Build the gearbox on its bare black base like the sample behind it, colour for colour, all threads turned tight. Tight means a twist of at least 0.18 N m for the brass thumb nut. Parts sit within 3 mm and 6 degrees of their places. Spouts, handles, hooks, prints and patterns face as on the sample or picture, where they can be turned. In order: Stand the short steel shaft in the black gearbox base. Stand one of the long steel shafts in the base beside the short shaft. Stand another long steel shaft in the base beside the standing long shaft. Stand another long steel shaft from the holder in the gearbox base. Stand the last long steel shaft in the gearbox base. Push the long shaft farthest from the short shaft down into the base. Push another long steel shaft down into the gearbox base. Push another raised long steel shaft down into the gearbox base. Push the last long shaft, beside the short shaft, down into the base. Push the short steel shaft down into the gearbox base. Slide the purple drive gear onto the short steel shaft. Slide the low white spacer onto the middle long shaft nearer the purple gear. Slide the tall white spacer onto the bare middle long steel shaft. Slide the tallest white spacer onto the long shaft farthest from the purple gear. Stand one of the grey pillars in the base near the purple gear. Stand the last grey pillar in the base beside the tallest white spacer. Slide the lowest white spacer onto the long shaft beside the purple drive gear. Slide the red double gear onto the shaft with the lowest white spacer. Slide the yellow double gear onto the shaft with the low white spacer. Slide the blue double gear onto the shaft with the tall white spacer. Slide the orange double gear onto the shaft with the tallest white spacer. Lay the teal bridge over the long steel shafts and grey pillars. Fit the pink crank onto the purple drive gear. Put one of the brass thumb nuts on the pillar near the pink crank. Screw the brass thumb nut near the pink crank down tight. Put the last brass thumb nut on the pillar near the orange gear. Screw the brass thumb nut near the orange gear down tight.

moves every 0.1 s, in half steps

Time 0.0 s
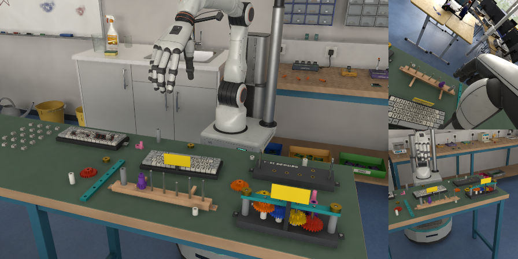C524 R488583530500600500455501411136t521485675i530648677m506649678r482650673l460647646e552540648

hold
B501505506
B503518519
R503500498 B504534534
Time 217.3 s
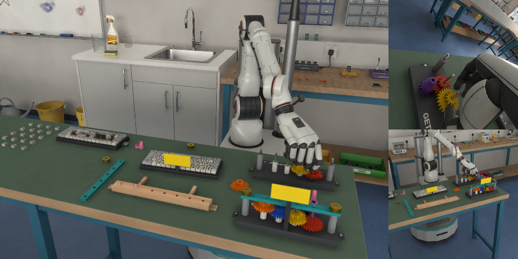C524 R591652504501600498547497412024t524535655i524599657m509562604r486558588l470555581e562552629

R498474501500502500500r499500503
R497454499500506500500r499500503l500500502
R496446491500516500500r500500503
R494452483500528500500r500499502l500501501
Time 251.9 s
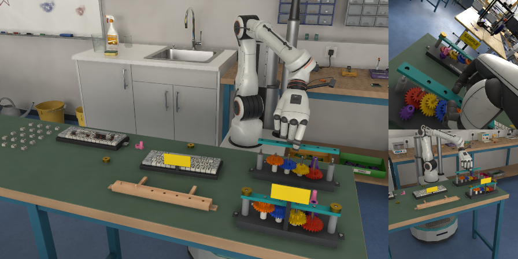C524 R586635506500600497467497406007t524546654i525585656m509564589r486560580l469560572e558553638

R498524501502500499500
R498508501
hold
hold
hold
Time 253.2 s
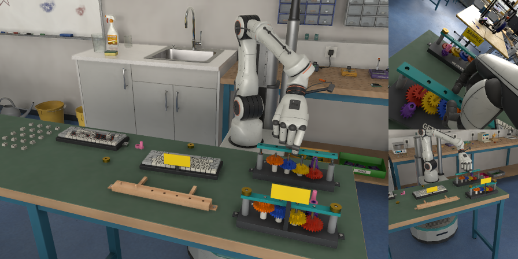C524 R586639506500600498467498406007t524546654i525585656m509564589r486560580l469560572e558553637

R501510502
R499514503t502515493i502488495r499501499
hold
R498502501
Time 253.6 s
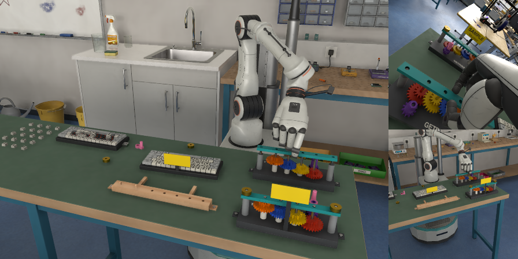C524 R586641507501600498467499406007t524546654i525585656m509564589r485561579l469560572e559553636

hold
hold
R498506501498500501500
R498514501496500500500
R499512503
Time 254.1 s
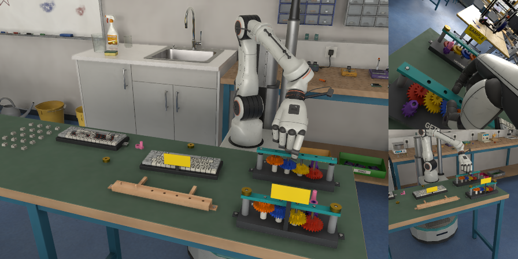C524 R586643506500600497467497406007t524546654i525585656m509564589r485561579l469560572e559553637

hold
hold
hold
R500508500
R498516501
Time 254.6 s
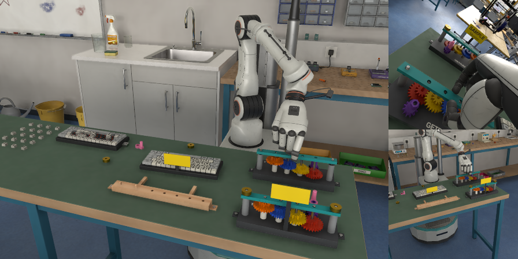C524 R586645507501600496467497406007t524546654i525585656m509564589r485561579l469560572e559553636

R498512501
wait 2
Rt501507497i501493497
Rt500500501i500499500
Rt500499500i500501500
Rt500498500i500502500
Rt500498500i500502500
Rt500497500i499503500
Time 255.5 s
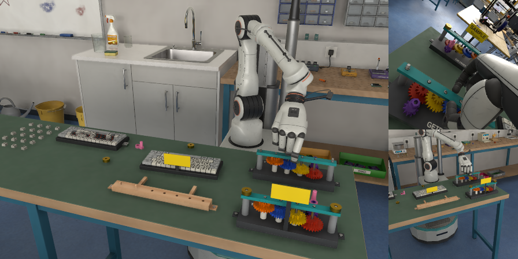C524 R586646507501600496467497406010t524544654i525587657m509564589r485561579l469560572e559553636

Rt500494500i499507500m500499506r500498505l501498504
Rt500496500m500499508l500499505
Rt500498500m500500508r501496506l500498504
Rm500500509r500498507l501497505
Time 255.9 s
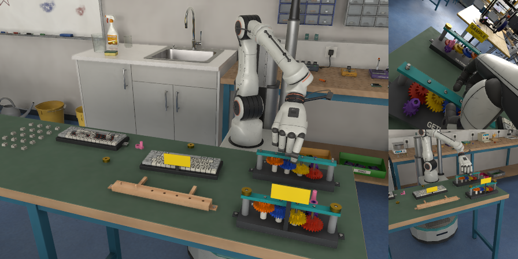C524 R586646507501600496467497406018t524539654i524594657m509563597r486558585l468558577e559553636

Rm500499508r500499506l502497505
Rr500501505l501500503
R498486501r500500503l501500502
R496462502m500500501r500500503l500500503
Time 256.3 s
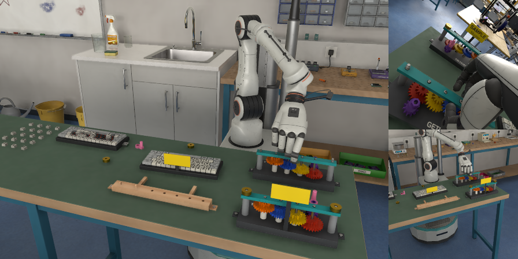C524 R586645507501600496467497406018t524539654i524594657m509562604r486557592l470556582e559553636

R478442504498502501500
R447436511501504502500
R421452517501504502500
R403474521501504502500
